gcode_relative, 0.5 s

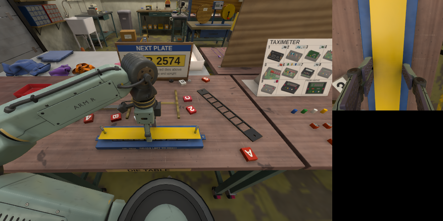R 496 62 51, 0 0 -100, -100 0 0, 54. Base. Head 0 45. Camera 237 0 420, 71 0 -71, 0 -100 0

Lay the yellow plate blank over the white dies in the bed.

G91 G1 X0.1 Y0.8 Z-0.4 A0.2 B0.0 C0.0 S63.7
